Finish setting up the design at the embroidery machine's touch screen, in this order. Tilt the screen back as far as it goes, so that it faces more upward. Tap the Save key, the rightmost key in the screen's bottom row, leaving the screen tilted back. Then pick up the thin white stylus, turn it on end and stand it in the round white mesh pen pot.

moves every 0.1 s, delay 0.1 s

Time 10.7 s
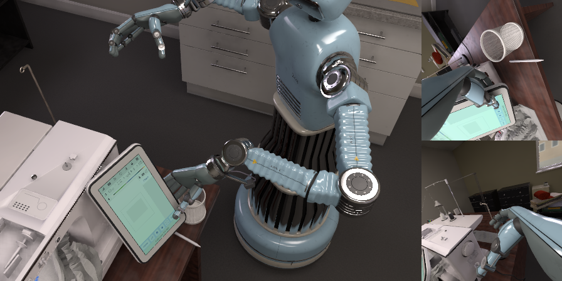C550 R453690487493558419400500509108t516523626i525655627m507655627r489656622l472656603e480697587 L477755402460531414564443449016t517424627i525391627m507391627r489392623l472394606e585713390

Lt500502499i500499500m500498500l500497500
R500500499 L501501500500499501500t500500498i500501499m500500499r500501499
R500500500 L500500500t501496496i500504499m500501499r500502499
L500500501
Lt500494498i500505499m500503499l500501500
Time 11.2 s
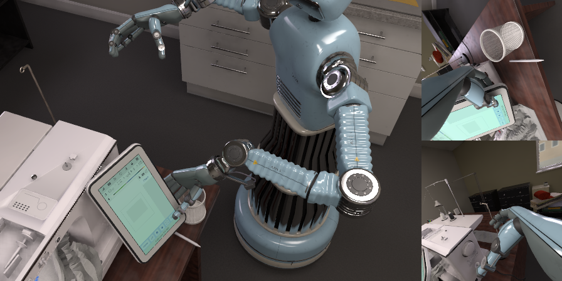C550 R453690487493558419400500509108t516523626i525655627m507655627r489656622l472656603e480697586 L477756402460531414566444450014t517422625i524392627m507391627r489392622l472391606e585714390

Lm500502500
Lm500502500
Ll500501500
L500499501500501500500t500495499
Lt500498500i500501500m500501500r500501500
L501499500t500501500i500499500m500499500r500499500l500499500
L501499503t500502499i500498500m500498500r500498500l500498500
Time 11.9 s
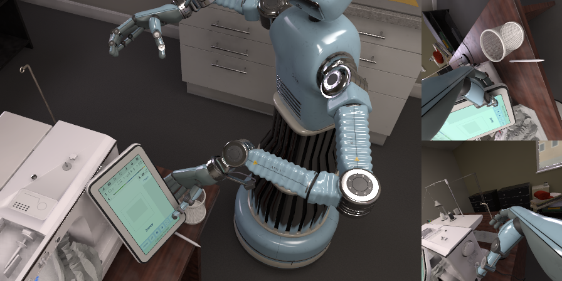C550 R453690487493558419400500509108t516523626i525655627m507655627r489656622l472656603e480697587 L477756402459531414565444449012t516421625i525393627m507392627r489392622l472392606e585714390

L502498507t500501499i500499500
L506496516m500500499r500501500
L509493524501499500500i500502500m500502500r500501500
L512493527504497501500
L513495527507494502500
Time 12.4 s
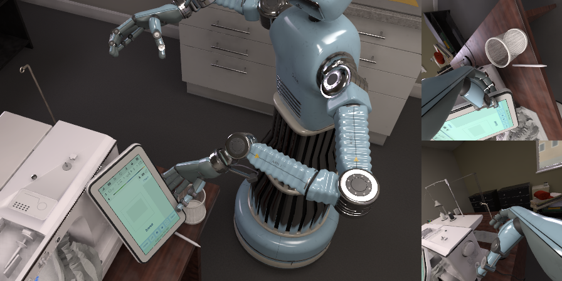C550 R453690487493558419400500509108t516523626i525655627m507655627r489656622l472656603e480697587 L480754408460531414566444449016t516424625i525392627m507391626r489392622l472391606e584714391

L513497521510491502500t500502502l500498500
L512499516513489503500t500505503
L511500513514488503500i500499500
R500500501 L511500510514488503500t500503501
L510500508514488504500t500502500
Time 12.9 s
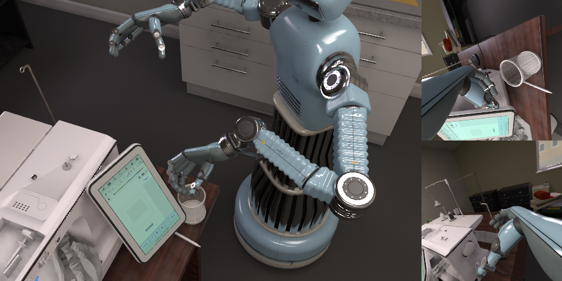C550 R453690487493558419400500509108t516523626i525655627m507655627r489656622l472656603e480697587 L487753419472547416576458451018t516427627i525393627m507392627r489392622l472389606e583718391

L510500506514488504500
L510500503514487503500
L509500501514487503500
L508500500513487503500
R501499500 L508500498513487503500
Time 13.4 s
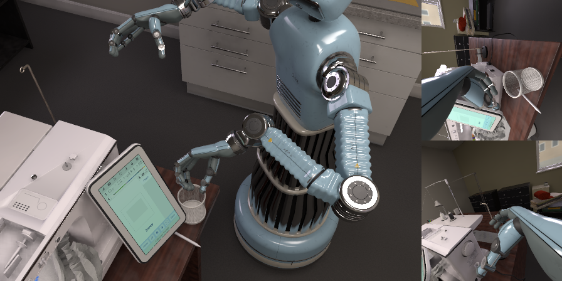C550 R453690487493558419400500509108t516523626i525655627m507655627r489656622l472656603e481697587 L493754423487567427589476462020t516429627i525392627m507392627r489392622l472389606e587722392

L508500496513487504500
L508500495513487504500
R500500500 L507500494513487503500
L506501493512487503500
R500500500 L506501491512486504500
